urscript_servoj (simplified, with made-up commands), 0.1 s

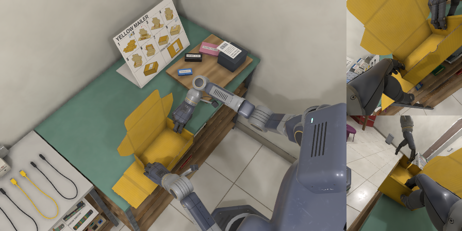R joints 24 46 -35 49 75 -89 -91, 548 -130 831, 2 23 -97, -4 97 23, 3, tips 15 45 121, 22 62 125, 5 63 124, -10 43 56, -22 42 51. L joints 2 1 -16 107 -4 -63 6, 476 111 833, 14 -2 -99, -98 15 -14, 77, tips 15 -2 124, 21 -94 125, 4 -93 125, -12 -93 121, -28 -94 107. Torso joints 589. Base. Camera 148 424 2039, 33 -41 -85, -78 -63 0
right: servoj([0.4183, 0.8089, -0.6131, 0.8564, 1.3028, -1.5515, -1.5956])
right: rq_move(247)
right: set_thumb([0.015, 0.045, 0.121])
right: set_index([0.022, 0.062, 0.125])
right: set_middle([0.005, 0.063, 0.124])
right: set_ring([-0.010, 0.043, 0.056])
right: set_little([-0.022, 0.042, 0.051])
left: servoj([0.0395, 0.0207, -0.2845, 1.8685, -0.0724, -1.1038, 0.1002])
left: rq_move(50)
left: set_thumb([0.015, -0.002, 0.124])
left: set_index([0.021, -0.094, 0.125])
left: set_middle([0.004, -0.093, 0.125])
left: set_ring([-0.012, -0.093, 0.121])
left: set_little([-0.028, -0.094, 0.107])
set_torso([0.589])
set_base([0.000, 0.000, 0.0000])

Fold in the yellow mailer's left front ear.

right: servoj([0.4078, 0.8083, -0.6211, 0.8241, 1.2930, -1.5473, -1.6023])
right: rq_move(254)
right: set_thumb([0.021, 0.076, 0.101])
right: set_index([0.021, 0.043, 0.117])
right: set_middle([0.005, 0.047, 0.116])
left: servoj([0.0571, 0.0180, -0.2676, 1.8716, -0.0464, -1.1026, 0.0622])
left: rq_move(53)
left: set_thumb([0.015, -0.001, 0.124])
left: set_index([0.021, -0.093, 0.125])
left: set_middle([0.004, -0.092, 0.125])
left: set_little([-0.028, -0.094, 0.108])
set_base([0.000, 0.000, -0.0001])
